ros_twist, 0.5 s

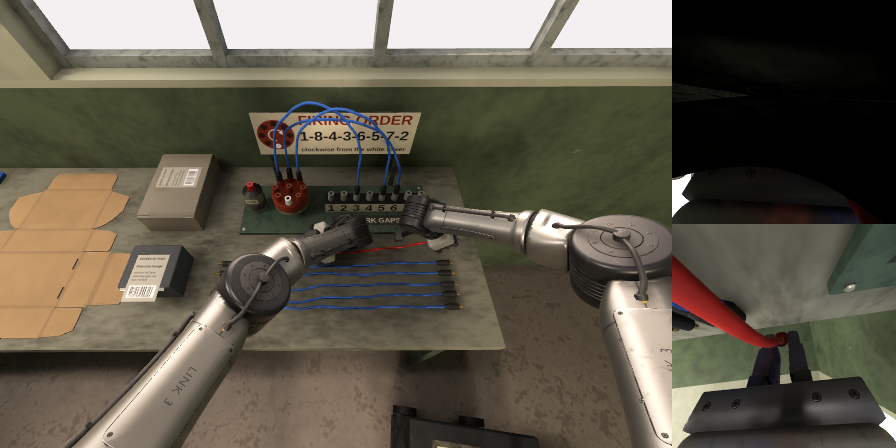R 592 -301 54, 6 -68 -73, 100 9 0, 14. L 573 105 23, -4 87 -48, -100 -5 0, 19. Base. Head 0 58. Camera 229 0 708, 53 0 -85, 0 -100 0

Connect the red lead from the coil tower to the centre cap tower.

right_twist: {linear: {x: 0.000, y: 0.000, z: 0.000}, angular: {x: 0.00, y: 0.00, z: 0.00}}
right_gripper: {position: 0.000}
left_twist: {linear: {x: -0.001, y: 0.000, z: 0.000}, angular: {x: 0.00, y: 0.00, z: 0.00}}
left_gripper: {position: 0.000}
cmd_vel: {linear: {x: 0.000, y: 0.000}, angular: {z: 0.000}}
head: {pan: 0.00, tilt: 0.00}
